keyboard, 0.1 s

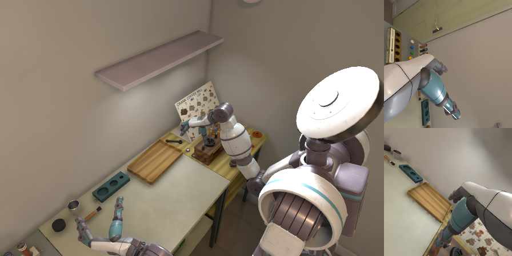R 52 942 1080, -9 99 9, -92 -12 37, 119, tips 21 -14 152, 30 130 154, 6 130 155. L -266 750 476, -40 -11 91, 87 -36 34, 119, tips 21 14 152, 30 -130 154, 6 -130 154. Base. Camera 2001, 3 63 78, 100 -4 0

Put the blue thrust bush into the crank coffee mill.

R> d8 f6 w17
